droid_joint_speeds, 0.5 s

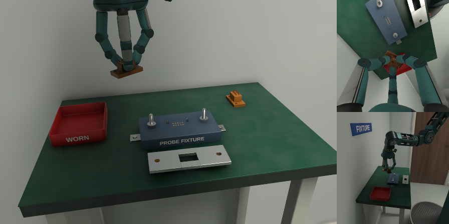R joints -65 32 67 -41 -99 -93, 341 396 161, 0 -1 -100, -88 47 0, 18, tips 0 -16 151, 15 9 152, -16 9 152. Torso joints 823. Base. Camera -102 129 326, 81 34 -48, 37 -93 -4

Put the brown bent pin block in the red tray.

[-0.19, 0.36, -0.23, 0.16, 0.49, -0.79, 0.98, 0.000, 0.000, 0.000, -0.002, 0.000, 0.000, 0.002, 0.002, 0.000, 0.000, 0.000, 0.000, 0.000]
